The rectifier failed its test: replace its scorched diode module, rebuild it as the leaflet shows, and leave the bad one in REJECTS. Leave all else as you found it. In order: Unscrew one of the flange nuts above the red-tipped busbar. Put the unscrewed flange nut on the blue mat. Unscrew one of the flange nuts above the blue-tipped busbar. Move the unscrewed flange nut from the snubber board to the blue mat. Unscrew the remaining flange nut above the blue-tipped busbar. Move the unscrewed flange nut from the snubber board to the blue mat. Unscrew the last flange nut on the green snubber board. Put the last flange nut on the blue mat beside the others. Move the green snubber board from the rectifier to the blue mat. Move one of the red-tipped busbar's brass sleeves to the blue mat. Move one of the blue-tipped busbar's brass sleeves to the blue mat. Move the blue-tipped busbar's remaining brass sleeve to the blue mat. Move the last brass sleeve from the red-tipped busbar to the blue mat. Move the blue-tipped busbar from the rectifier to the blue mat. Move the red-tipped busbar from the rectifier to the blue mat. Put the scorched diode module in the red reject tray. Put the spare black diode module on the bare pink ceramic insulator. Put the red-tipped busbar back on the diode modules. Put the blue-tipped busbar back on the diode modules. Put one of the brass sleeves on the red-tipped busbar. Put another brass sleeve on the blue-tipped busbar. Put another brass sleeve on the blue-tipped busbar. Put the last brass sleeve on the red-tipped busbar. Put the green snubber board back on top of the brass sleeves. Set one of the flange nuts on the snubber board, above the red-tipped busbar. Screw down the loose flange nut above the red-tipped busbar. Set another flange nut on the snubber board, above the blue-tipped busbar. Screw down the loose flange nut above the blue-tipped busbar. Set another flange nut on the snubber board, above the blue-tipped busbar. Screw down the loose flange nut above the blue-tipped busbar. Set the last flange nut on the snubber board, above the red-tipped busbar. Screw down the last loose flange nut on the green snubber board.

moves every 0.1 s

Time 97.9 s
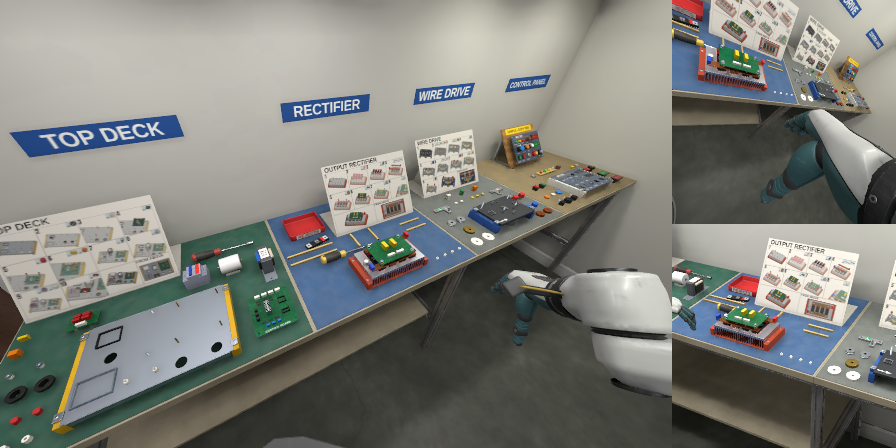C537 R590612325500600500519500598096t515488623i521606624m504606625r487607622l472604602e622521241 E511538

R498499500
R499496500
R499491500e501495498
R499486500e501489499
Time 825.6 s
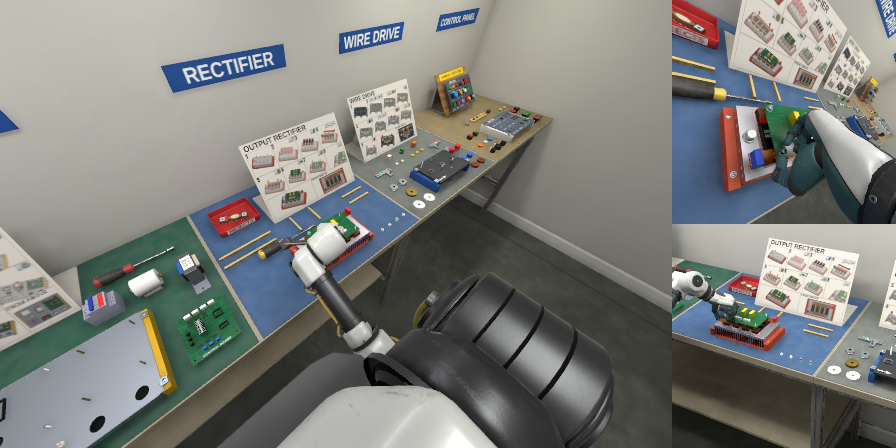C547 R493653366499600509490491599007t518531606i518562608m507544571r490541562l478539556e535634273 E460548

R500497501500456500500l501499503
R500497500500453500500m500500502r500500502
R499497499500453501500m500500501r500500502l500500502
R497498499499454501500
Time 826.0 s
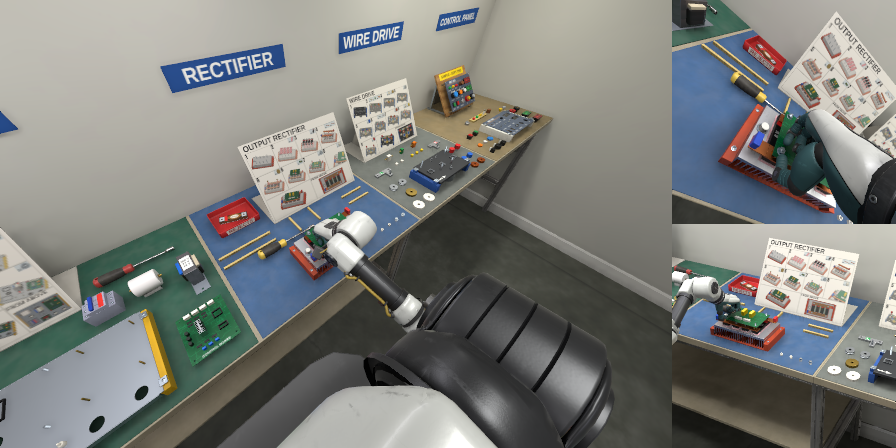C547 R492653366495600507431491572007t518531607i518563608m506543574r490541565l479539559e560627286 E460548

R497498499499454500500
R497498500499454501500
R498498500499453501500
R498499500499452501500
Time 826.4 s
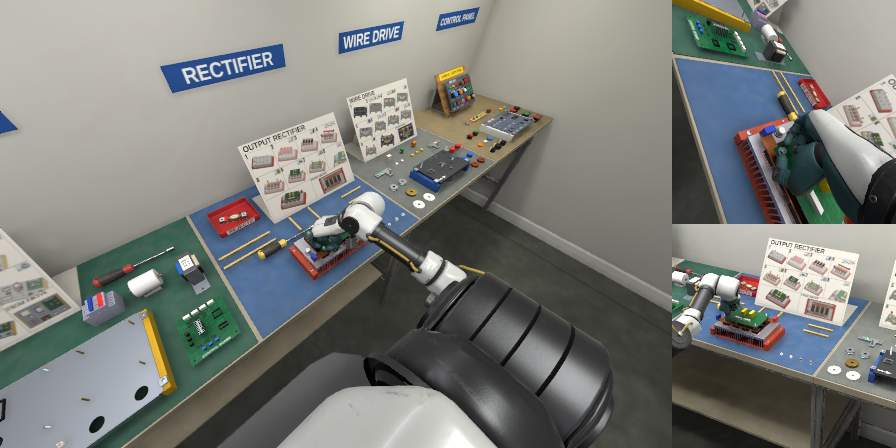C547 R492653366493600501401493513007t518531607i518563608m506543574r490541566l478539559e572614303 E460548

R497499499499450501500
R497499499499448501500
R497499498500456501500
R498498498500475501500
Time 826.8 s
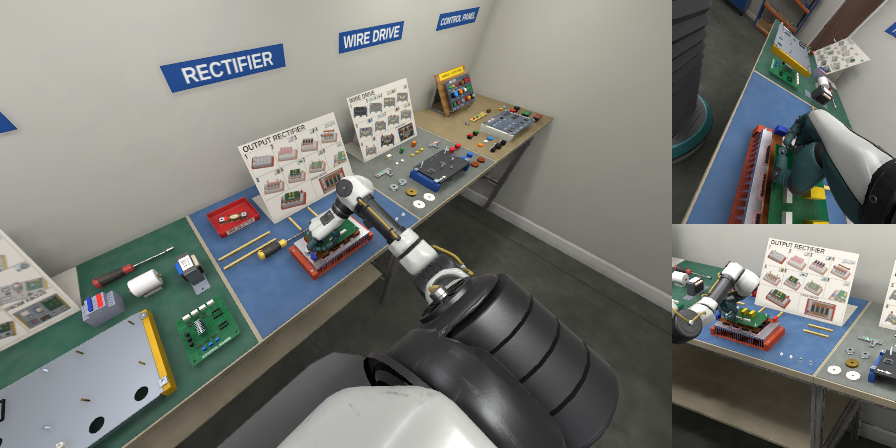C547 R491654365492600496413491451007t518531607i518563608m506543574r490541566l478539559e558614314 E460548

R499498498
hold
hold
hold
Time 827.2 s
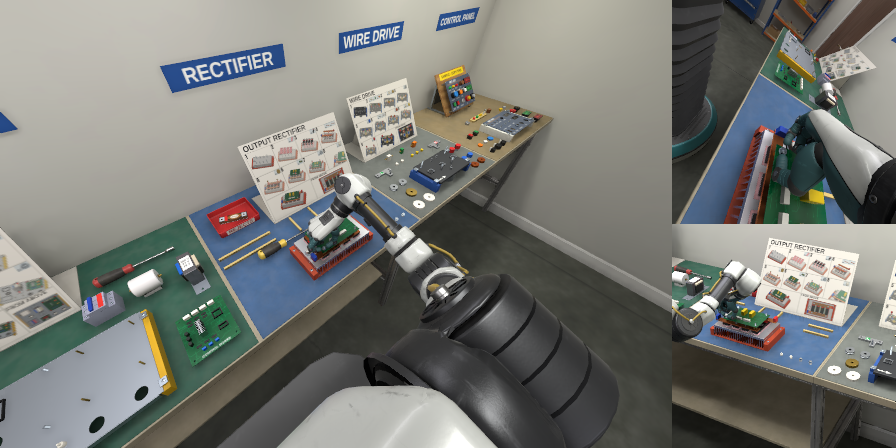C547 R491653365492600496414491449007t518531607i518563608m506543574r490541566l478539559e555614316 E460548

Rt500505500i501495500
hold
Ri500495500
Rt500498500i500495500
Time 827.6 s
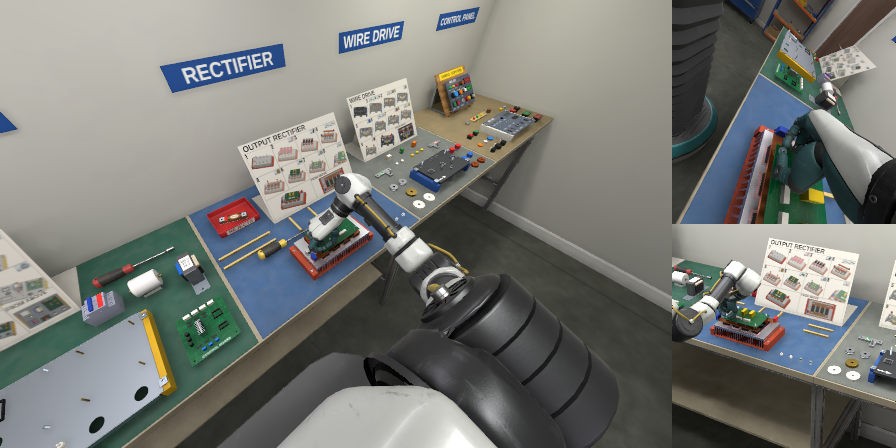C547 R491653365492600496414491449001t518534607i518558608m506543574r490541566l478539559e555614315 E460548

Ri500495500
Rt500500499i500498499
R500499499500502499500t500505497i501496497m500500498r500500498l501500499
R501500500500520499500m500500497r500500497l501500497
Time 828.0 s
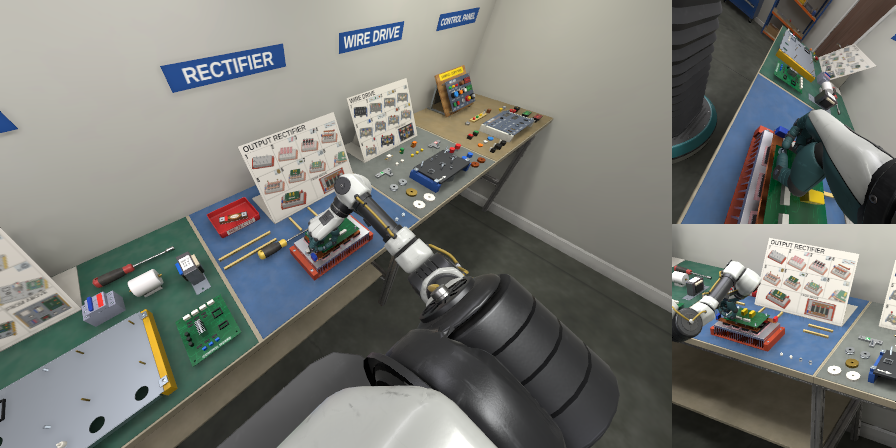C547 R491653365493600496413492452001t518534606i519556608m506543573r490541565l479539559e556614315 E460548

R502500501500542500500t500507497i501494497m500500497
R502499500500552500500t500504499i501495498m500500497r500500497
R502499499500551500500l500501499
R501499498501549500500
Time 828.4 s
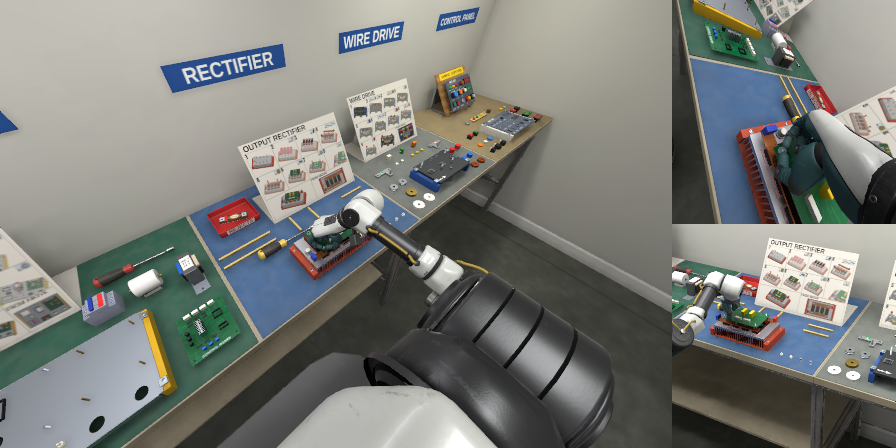C547 R492654366493600501402492521000t517535606i519557609m506543569r490541562l479540556e571614306 E460548

R500499498501547501500
R500499498501546501500
R500499498501546500500
R500499498501546499500
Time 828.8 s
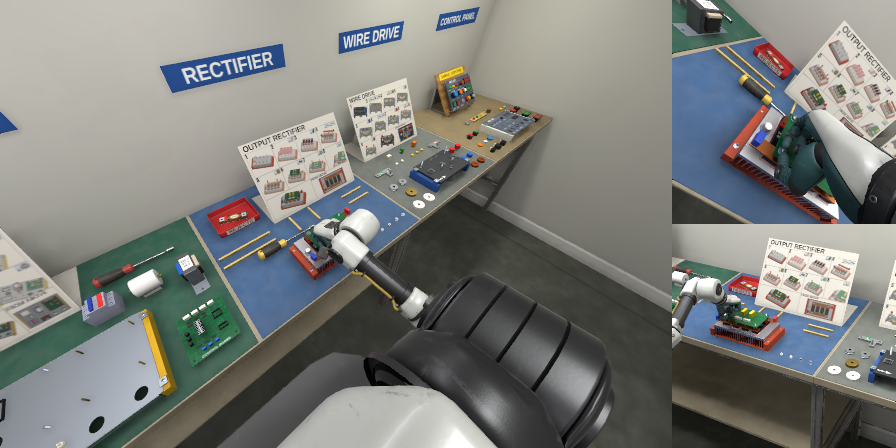C547 R492653366494600506436491576000t517535606i519557609m506543569r490541562l479540556e564625288 E460548

R500499498500546499500
R500499498500548499500
R500499498501548499500
R499499498501534499500
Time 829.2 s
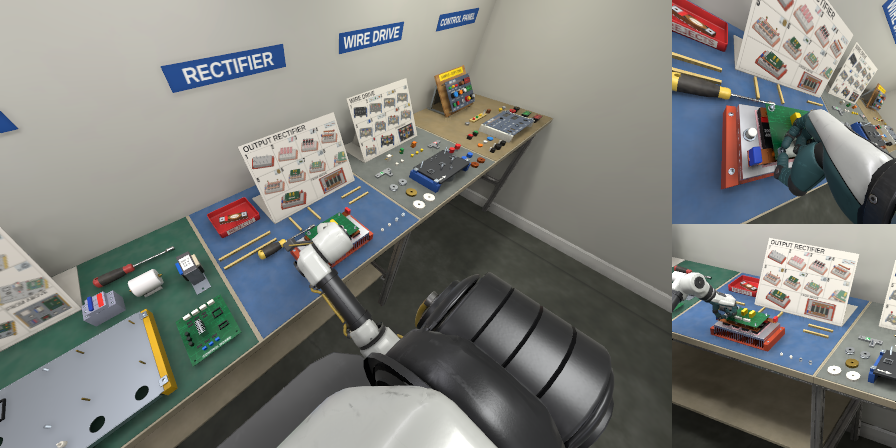C547 R493653366500600509496491600000t517534606i519556609m506543569r490541562l479540556e538634274 E460548

R499499498500515499500
hold
hold
Rt501502499i500497498
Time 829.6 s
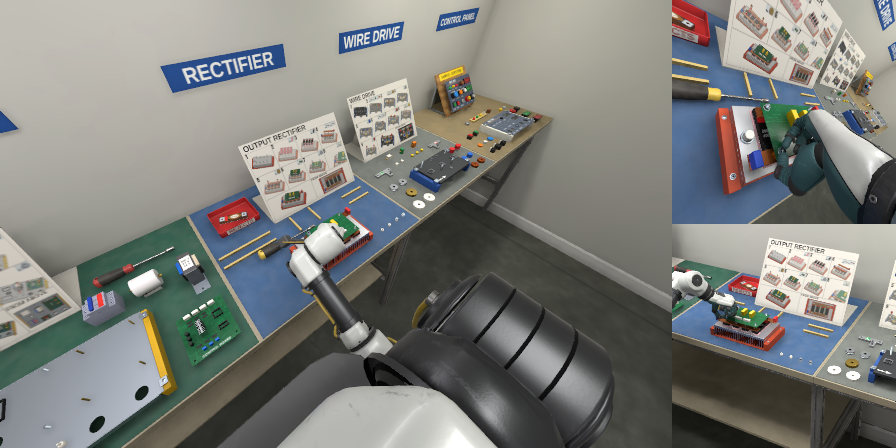C547 R493653366501600508502492600000t517534606i519556609m506543569r490541562l479540556e532634273 E460548

Rt500501500i500499500
Rt500498500i500502500
Rt500496500i500504500
Rt500495501i500504500
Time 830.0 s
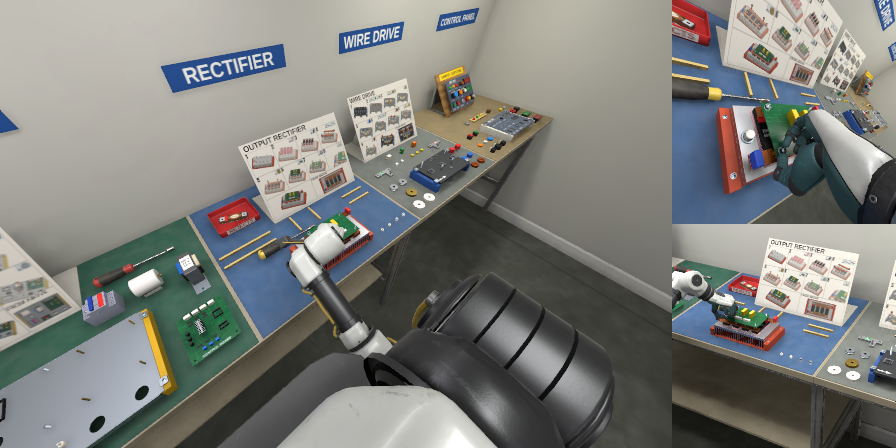C547 R493654366501600508502492600005t517532606i519559609m506543569r490541562l479540556e532634273 E460548

Rt500498500i500504500
Rm500500503r500500502l500500502
Ri499502499m500500504
R499498500501493500500t501501500r500499503
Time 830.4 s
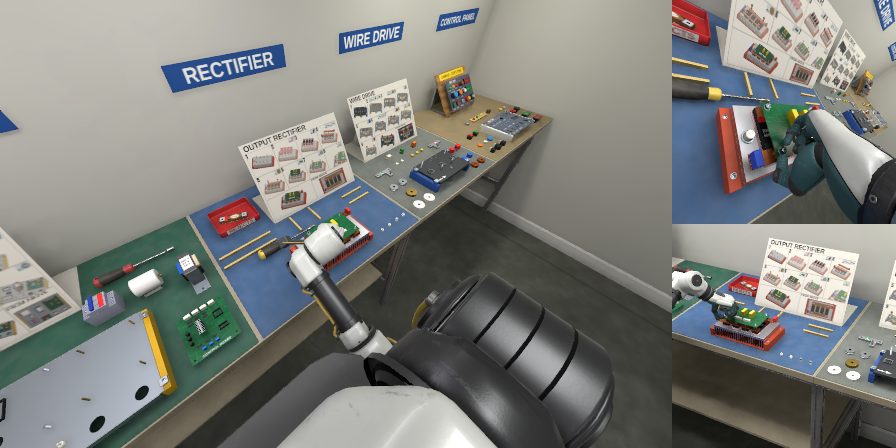C547 R493654366501600508501492600007t517531606i518563608m506543572r490541563l478540557e532634273 E460548

R499497501500475500500m500500502r500500502l500500502
R499496501500459500500r500500502
R499496500500453501500i500499500
R499497499500453501500l501499501
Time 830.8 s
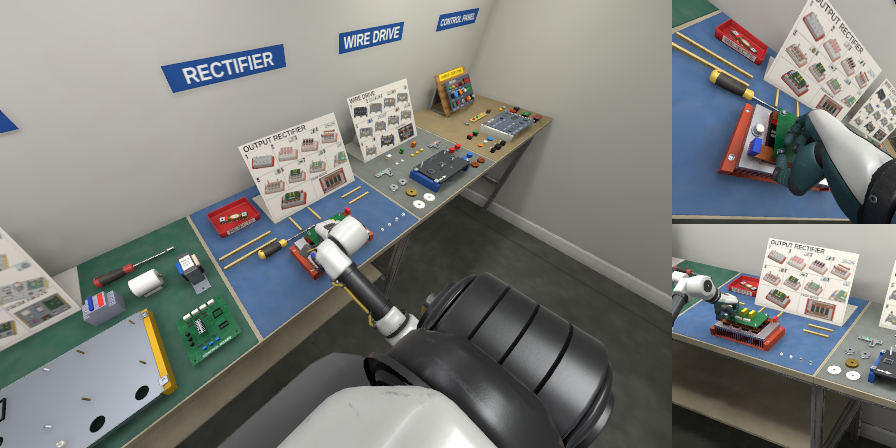C547 R493653366496600508448491585007t518531607i518563608m506543573r490540566l478540559e551631280 E460548

R498498499499453500500
R497498499499454500500
R497498500499454501500
R498499500499454501500
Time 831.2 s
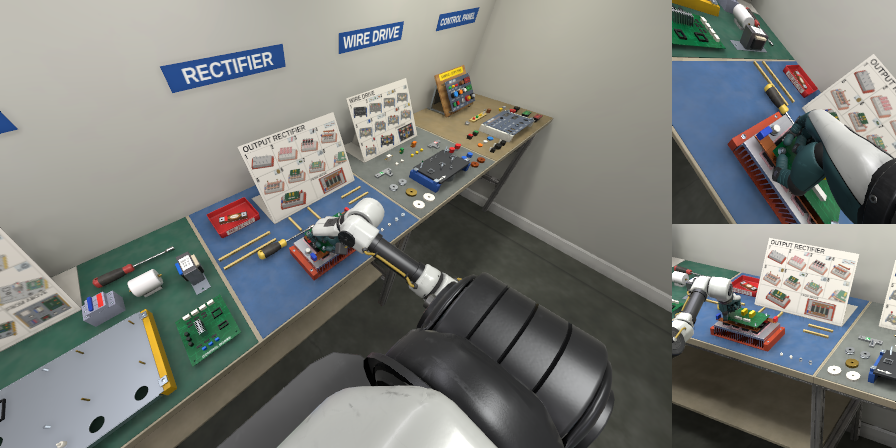C547 R492653366493600503407492535006t518531607i518563608m506543573r490540566l479539560e571618298 E460548

R498499500499453501500
R498499499499450501500
R497499499499448501500
R497499498499451501500
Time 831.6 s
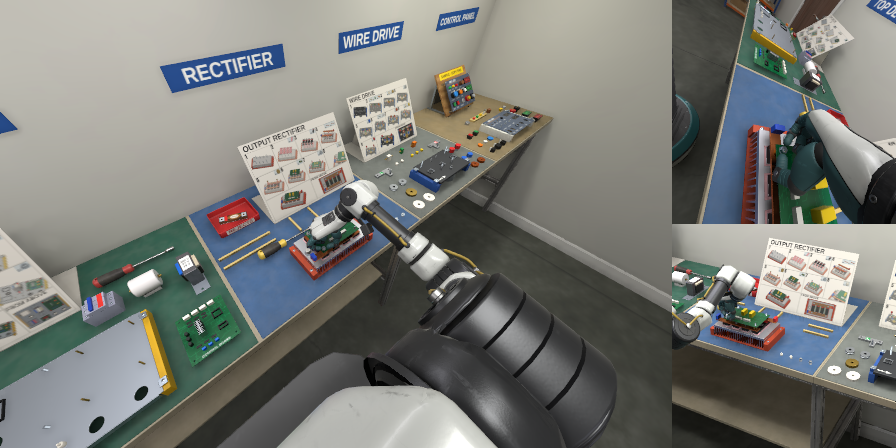C547 R491654366492600498406492466006t518531607i518562608m506543573r490540566l479539560e564613312 E460548

R497498498499469501500
hold
hold
hold
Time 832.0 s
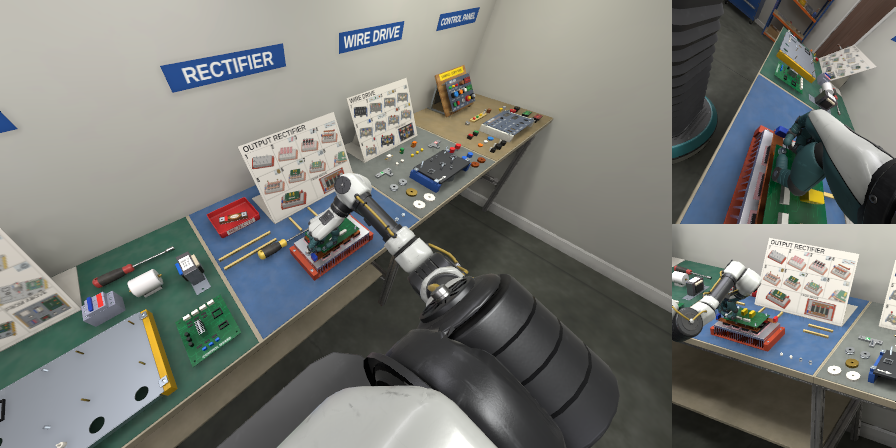C547 R491653365492600495414491449006t518531607i518562608m506543573r490540566l479539560e555614316 E460548

hold
R499499499t500501500i500499500
Rt500505500i501495500
hold
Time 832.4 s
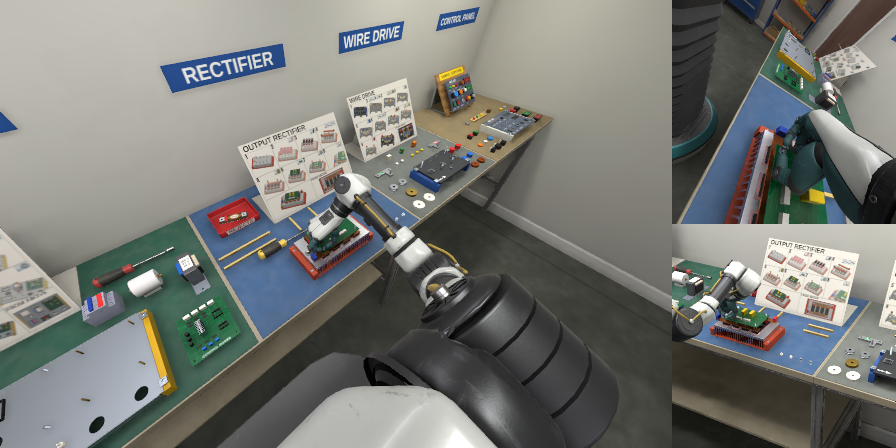C547 R491654365493600495414491449003t518534607i518560608m506543573r490540566l479539560e555614315 E460548

Ri501495500
Rt500498500i500495500
Ri500497500
Rt500503497i500496497r500500499l500500499
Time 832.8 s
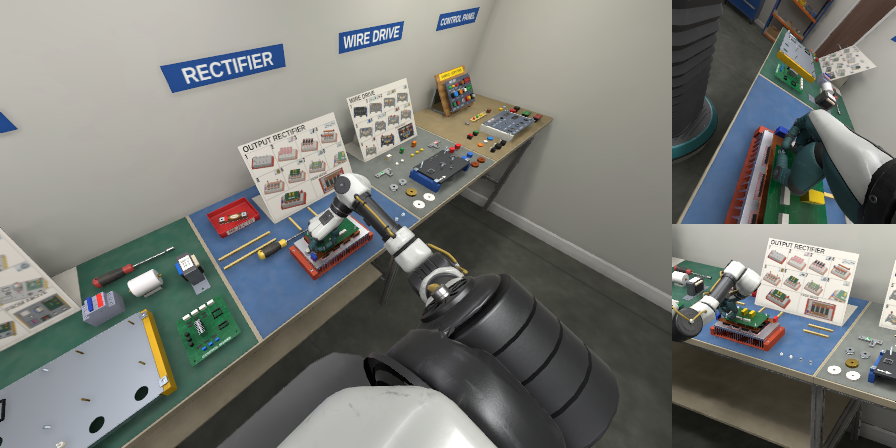C547 R491653365493600495414491449002t518533607i519556609m506543573r490540566l479539560e555614316 E460548

R500499500500514499500i501496497m500500498r500500498l500500498
R501500501501536499500t500506497i501495497m500500497r500500497l500500497
R502499500501549500500t500504499i501496498m500500497r500500497
R502499499501551501500r500501498l500501498
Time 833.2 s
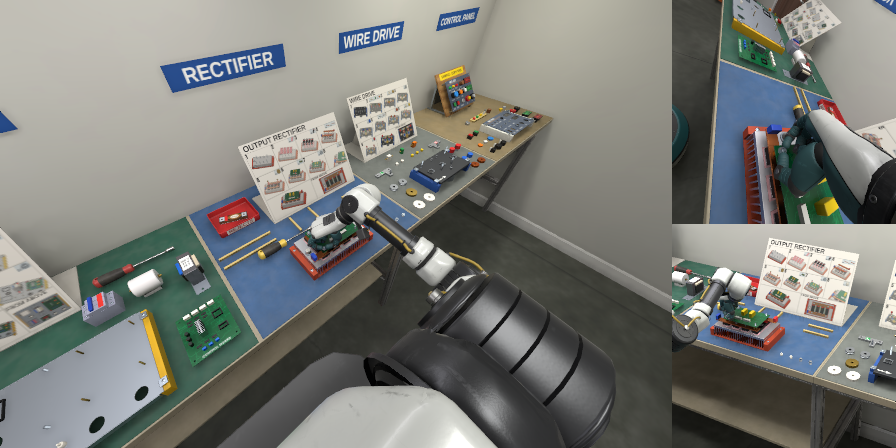C547 R492654366492600500400492498000t517535606i519557608m506543571r490540563l479539557e567613309 E460548

R501499499501550501500i501495498
R501499498501547500500
R500499498500546500500
R500499498500546500500
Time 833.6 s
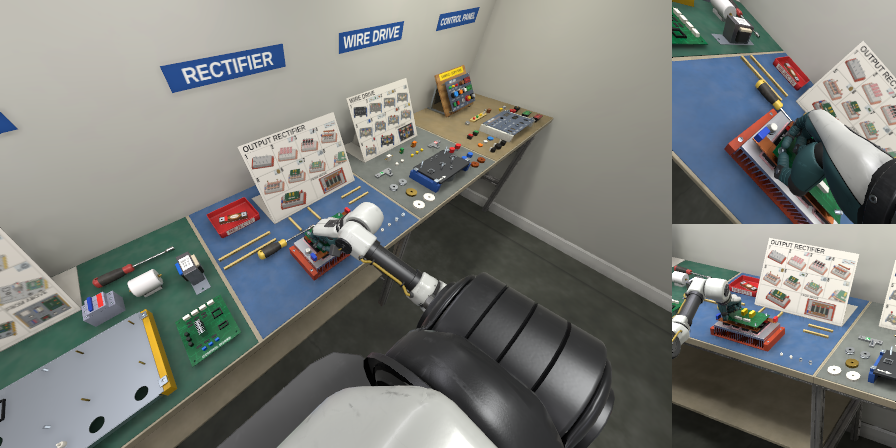C547 R492654366493600505421492560000t517535606i519556609m506543570r490541562l478540556e570620294 E460548

R500499498501546500500
R500499498501547499500
R500499498500547499500
R500499498500549499500
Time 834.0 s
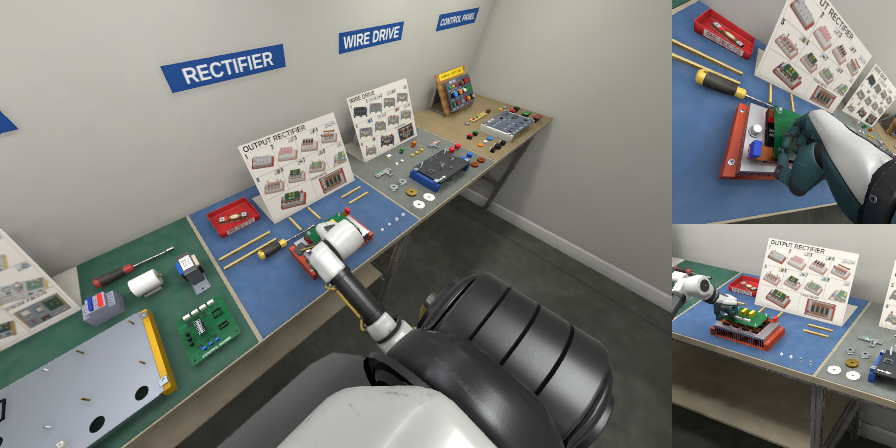C547 R493654366497600508476492597000t517534606i519556609m506543570r490541562l478540556e546632278 E460548

R499499498501539499500
R498499498501520499500
Rt503504498i501494497m500501499r500500499
hold
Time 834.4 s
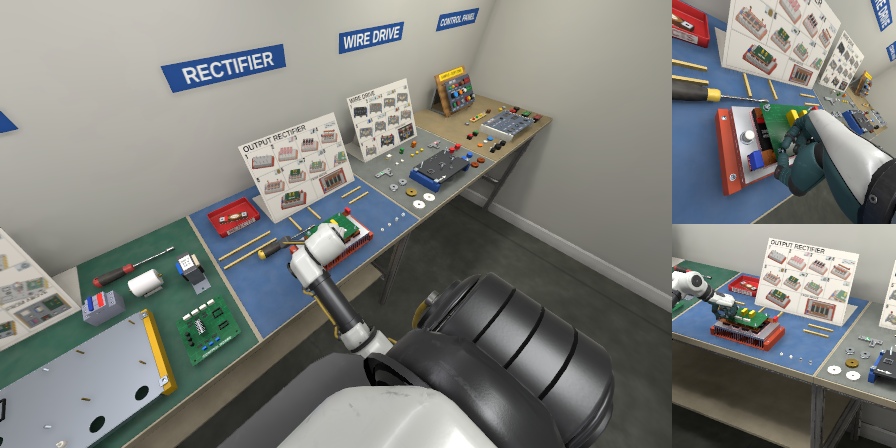C547 R493654366500600509502491600000t517534606i519556609m506544570r490541561l478540556e533634273 E460548

Rt502507497i501492495m500501498r500500498l500500499
Rt501504499i501496498m500500499r500500499
Rt499500500i501500500m500499501r500500501l500500501
Rt500497500i500502500l500500501
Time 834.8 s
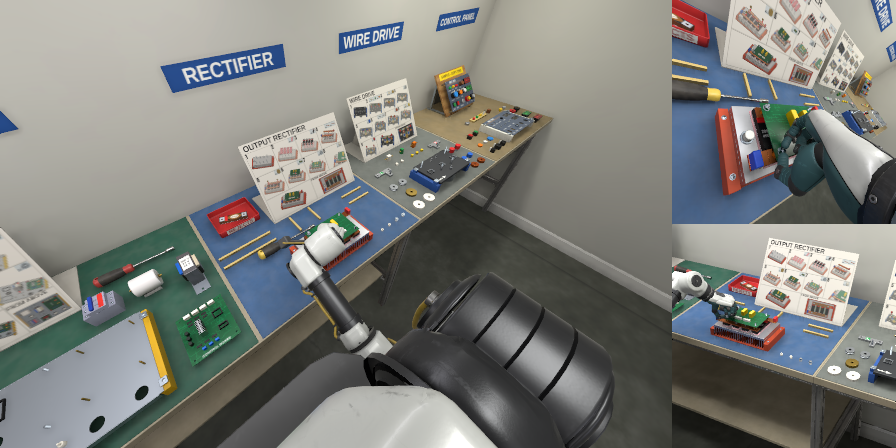C547 R493654366500600509502491600001t516534607i519557609m506543569r490541561l478540556e532634273 E460548

Rt500495502i499504500
Rt500495500i499504500
Rt500499500i500503500
Rt500500499
Rt501502499i500502499m500500502r500500502l501500501
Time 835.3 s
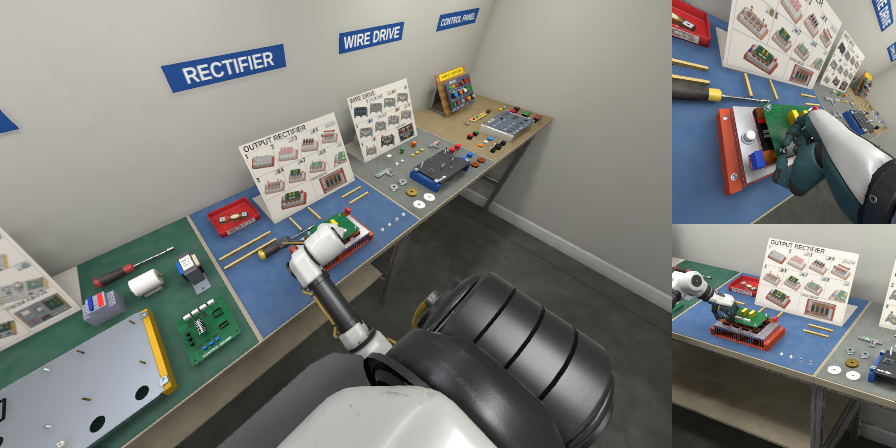C547 R493654366500600509502491600007t516530607i519561609m506543570r490541562l478540556e532634273 E460548

R500498499500490500500
R499497500499471500500m500500503r500500502l500500502
R499496501500457500500i499500500r500500502
R499496501500453500500m500500502
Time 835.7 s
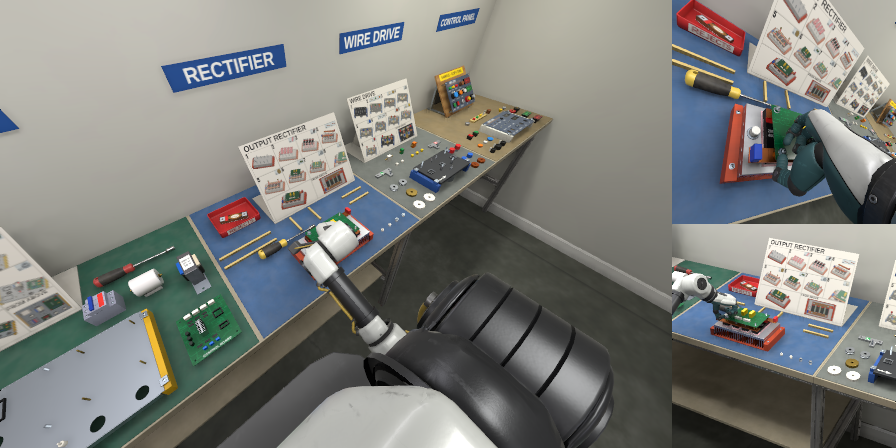C547 R493653367498600508468491594006t517532606i518563608m506543573r490541564l478540558e546633278 E460548

R499497500500453500500l500500501
R498498499499454501500r500499501
R497498499499454501500m500501501
R497498499499454501500l501499501
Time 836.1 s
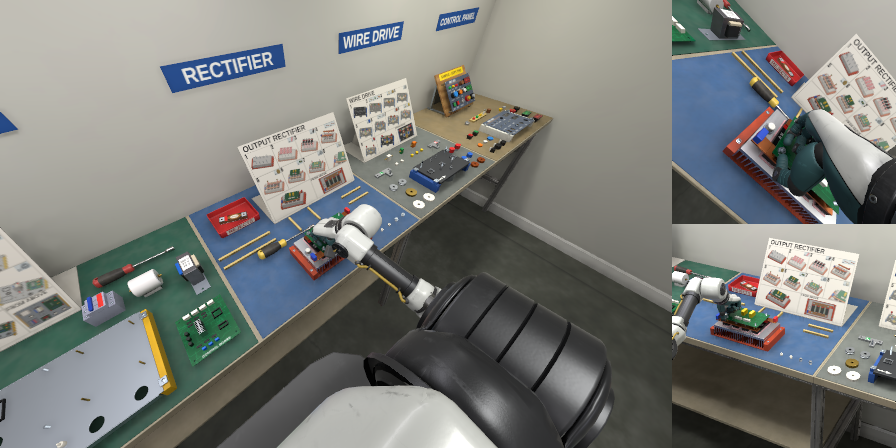C547 R492653366494600505416492554006t517532606i518563608m506543574r490540566l478540559e569621294 E460548

R497499500499454501500
R498499500499452501500
R498499500499450501500
R497499499499448501500
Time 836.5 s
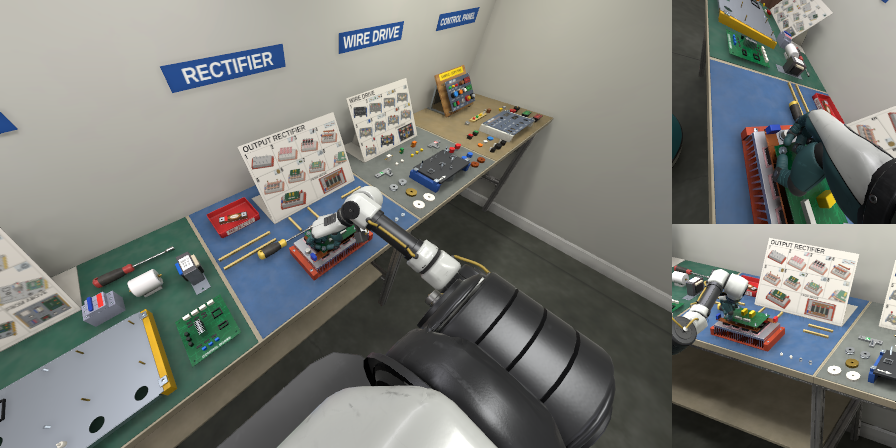C547 R492654366493600499401493489007t517532606i518563608m506544574r490540566l479539560e568613309 E460548

R497499498499454501500
R497498498499473501500
R499498498500491500500
hold
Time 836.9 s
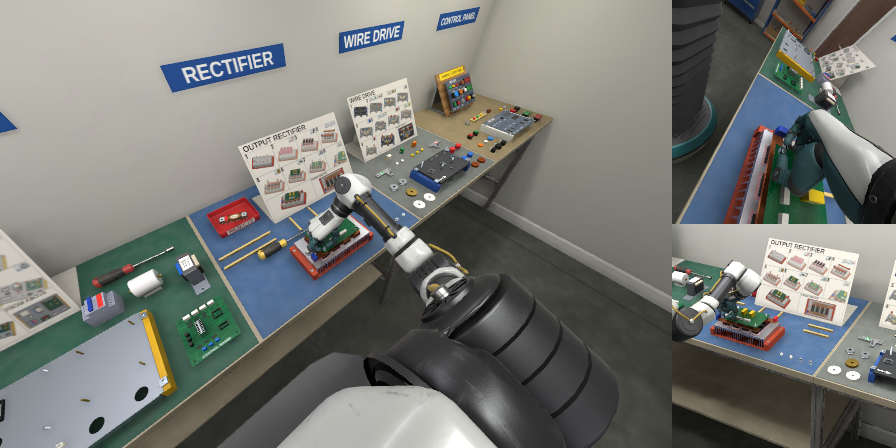C547 R491654365492600496414491449007t517532606i518563608m506544574r490540566l479539560e556614315 E460548

hold
hold
Rt500503501i500496500
Rt500504501i501495500
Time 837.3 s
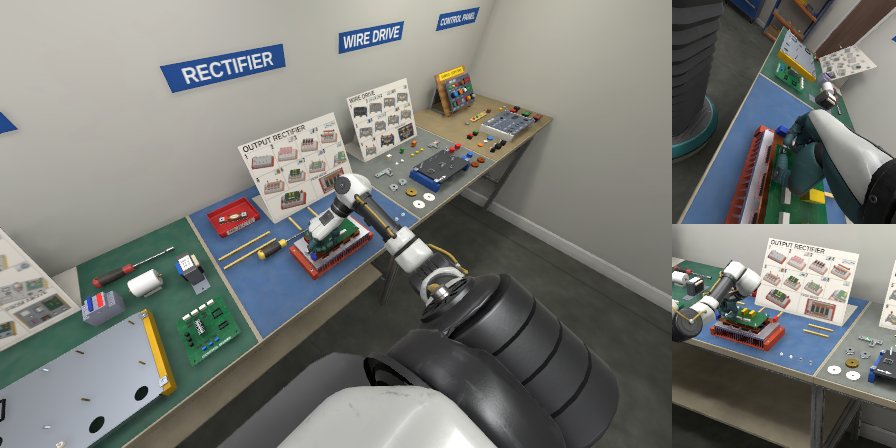C547 R491654365493600496414492449006t517532606i518562608m506544574r490540566l479539560e555614315 E460548

Rt500504500i501495500
Rt500498500i501495500
Ri500497500
R499499499t500502498i500496498m500500499l500500499
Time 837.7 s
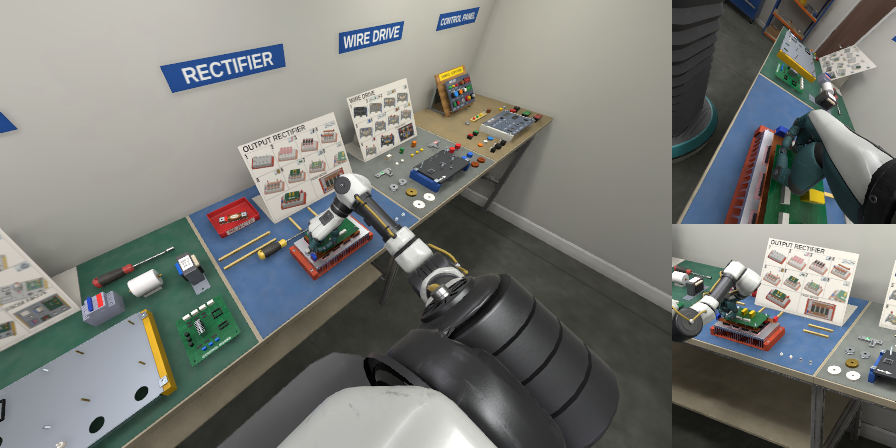C547 R491653365493600496414491449003t517532607i519557609m506544574r490540566l479539560e555614315 E460548

R499499499500501500500t501505498i501496497m500500497r500500498l500500498
R500499500500518500500t501507497i501494496r500500497l500500497
R501499501500540499500m500500497r500500497
R502499500500551500500t500507497i501493497m500500497r500500497l501500498
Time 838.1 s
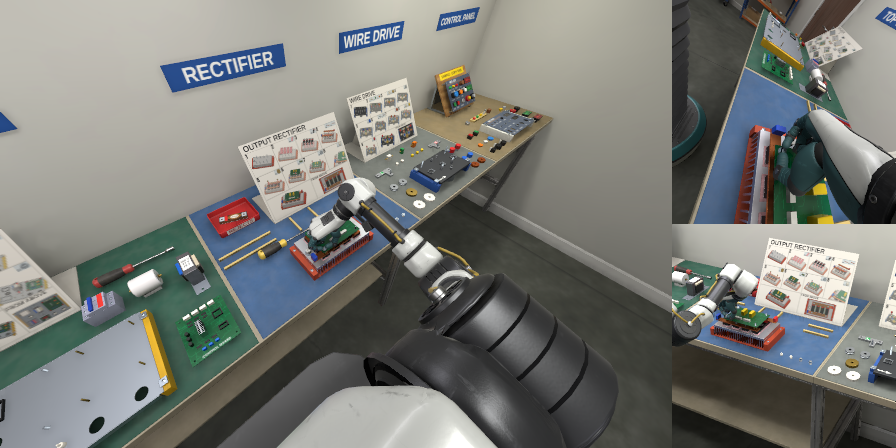C547 R491654366493600497404492474001t518534606i519556608m506544571r490540563l479539557e563613312 E460548

R502499499501551501500t500507497m500500497l501501498
R501499499501549500500t501507497i502492496m500500497r500501498
R501499498501547500500t501504499i501495498l500501499
R500499498501546500500
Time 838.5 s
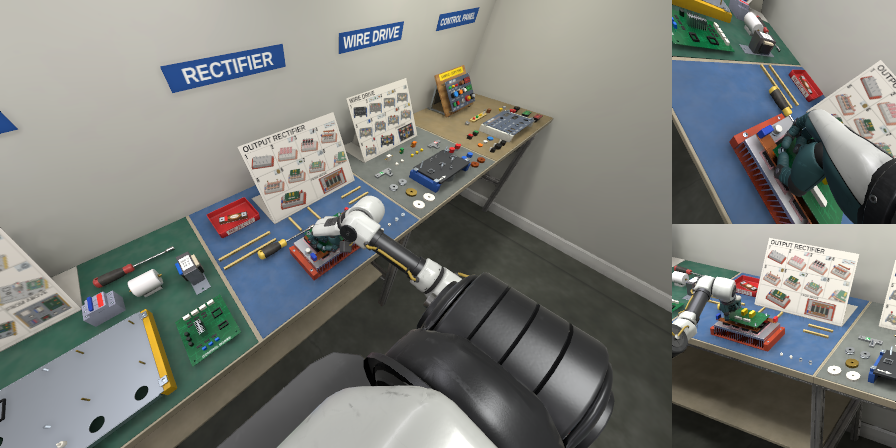C547 R492654366493600503410492542000t517535606i519556608m507544568r491540561l479540555e571618298 E460548

R500499498501546500500t501503499i500496498m500500501
R500499498500546500500
R500500498500547500500
R500500498501548499500m500500501r499500501l500500501
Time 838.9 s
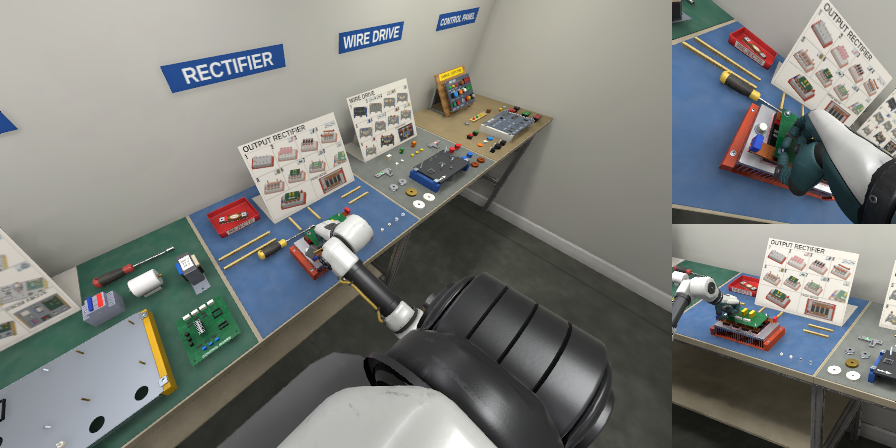C547 R493654366495600507454491589000t517535606i519556608m507544568r491541561l479540555e553631281 E460548

R500499498501549499500
R499499498500535499500t501503498
R498499499500517499500
R499499499t502503498
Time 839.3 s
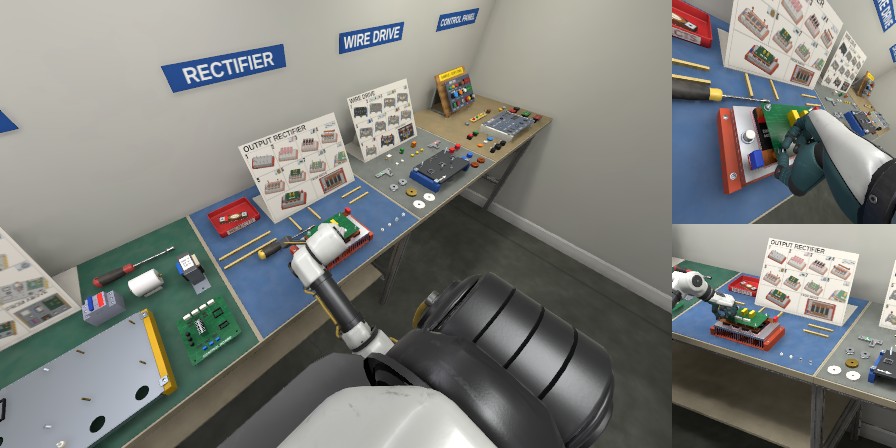C547 R494654366500600509502491600000t516535606i519556608m507544569r490540562l479540556e533634273 E460548

hold
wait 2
Rt501502499i500497499
Rt500501500i500499500
Rt500498500i500501500
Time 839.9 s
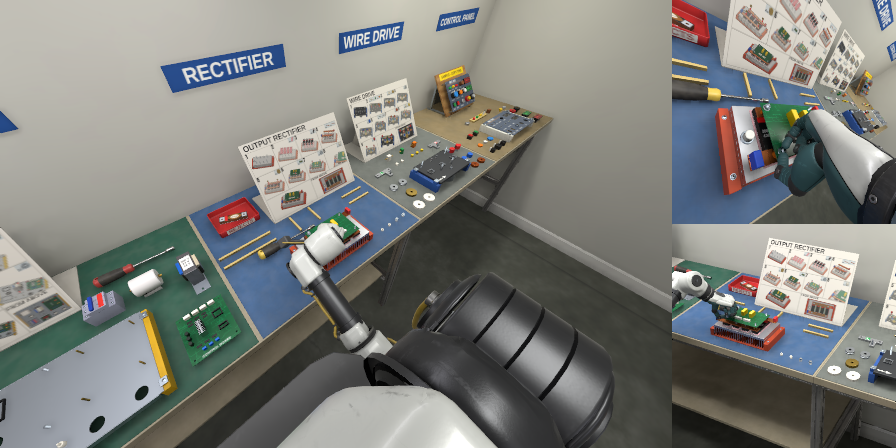C547 R493654366500600509502491600001t517534606i518556609m507544569r490540562l479540556e532634273 E460548

Rt500496500i500504500
Rt500495501i499504500
Rt500499500
Ri500503500m500500502r500500502l500500501
Rt501501499i500502499m500499503l500500502
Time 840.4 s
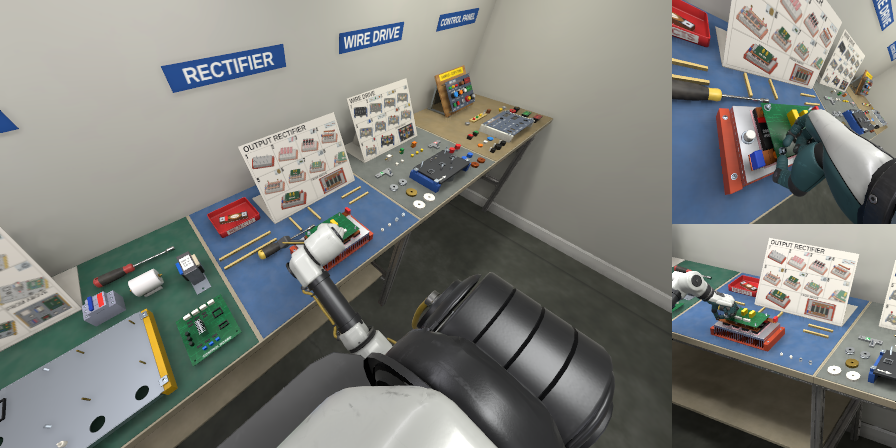C547 R493654366500600509502491600007t517531606i518561609m507544570r490540562l478540556e532634273 E460548

R499498500500494500500m500499503r500500502
R499497500500476500500t501500500m500500503r500500502l500500502
R500497501500460500500r500500502
R500497501500453500500
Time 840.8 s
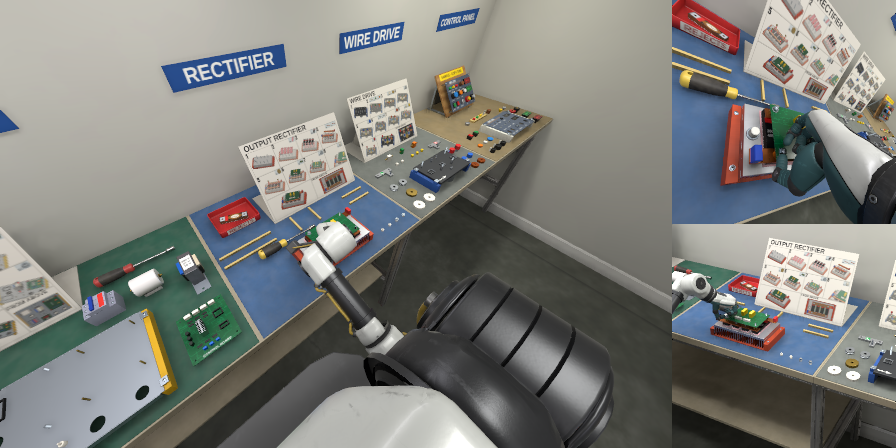C547 R493653366498600508472491596007t518531606i518562608m507543573r490540565l478540558e545633277 E460548

R499497500500454500500r500500501l501499501
R497497499500454500500
R497498499499454501500
R497498499499454501500
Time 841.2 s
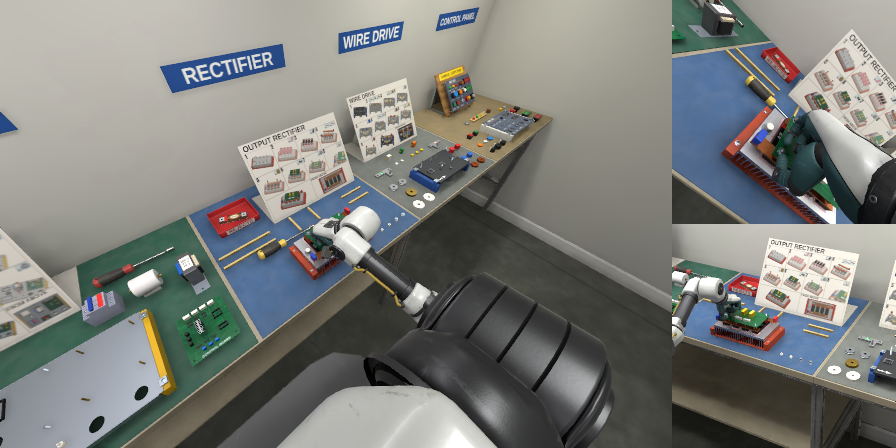C547 R492653366494600505419492558007t518531606i518562608m507543574r490540566l479539559e568622293 E460548

R498499500499453501500
R498499500499452501500
R498499500499451501500
R497499499499449501500
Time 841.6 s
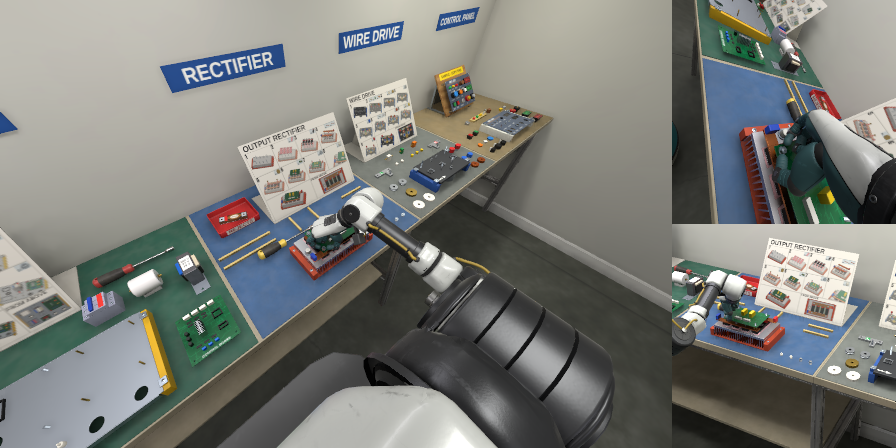C547 R492654366493600500400493494007t518531606i518562608m507543574r490540566l479539559e569613308 E460548

R496499498499450501500
R497498498499467501500
hold
hold
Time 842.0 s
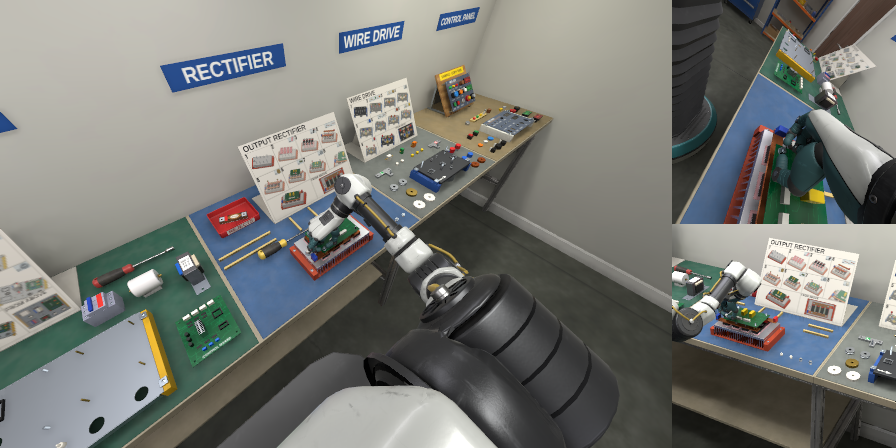C547 R491654365492600495414491449007t518531606i518562608m507543574r490540566l479539559e556614315 E460548

hold
hold
hold
Rt500505500i501495500
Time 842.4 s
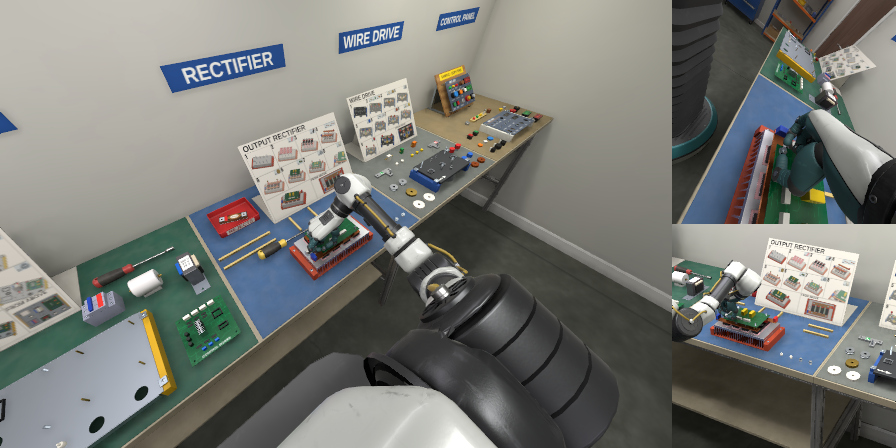C547 R491654365492600495414491449006t518531606i518562608m507543574r490540566l479539559e555614316 E460548

hold
Ri501495500
Rt500498500i500495500
Ri500497500
